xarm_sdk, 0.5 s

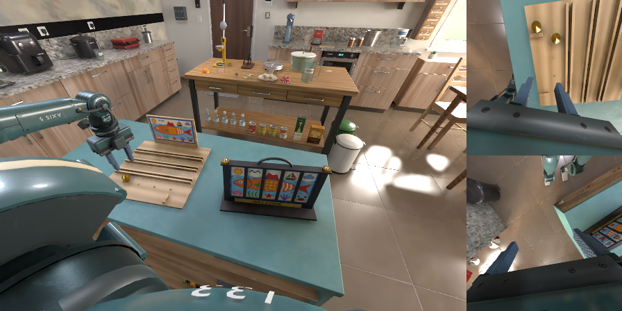R 320 -240 418, 0 0 -100, 0 100 0, 110. L 272 615 166, 0 0 -100, 100 7 0, 43. Base. Head 34 40. Camera 99 48 584, 63 43 -64, 56 -83 0
right.set_servo_cartesian([320.0, -239.8, 417.7, -180.0, 0.0, -180.0])
right.set_gripper_position(850)
left.set_servo_cartesian([272.1, 615.1, 165.9, -179.9, 0.0, 93.8])
left.set_gripper_position(335)
base.move(0.0, 0.0, 0.0)
head.move(34.3, 40.1)

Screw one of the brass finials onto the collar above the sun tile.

right.set_servo_cartesian([320.1, -239.6, 417.8, -180.0, 0.0, -180.0])
left.set_servo_cartesian([222.1, 709.8, 93.2, -180.0, -0.6, 111.8])
base.move(0.0, -0.1, 0.0)
head.move(34.2, 40.1)
